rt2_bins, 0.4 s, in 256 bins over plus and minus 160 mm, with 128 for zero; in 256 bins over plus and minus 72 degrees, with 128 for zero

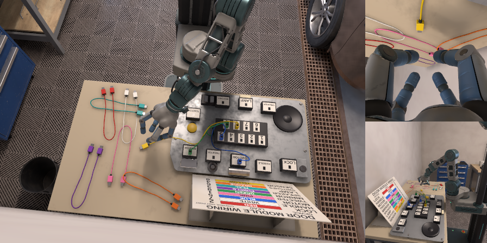R 517 -143 137, 44 -50 -75, 87 3 49, 41, tips 0 -30 157, 30 0 157, 0 30 157, -30 0 157. Base. Camera 830 6 1074, -38 -3 -93, -11 99 1

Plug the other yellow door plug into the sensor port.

0 133 107 84 133 131 119 189 128 128 128 128 128 128 128 128 128 128 128 128 128 128 128
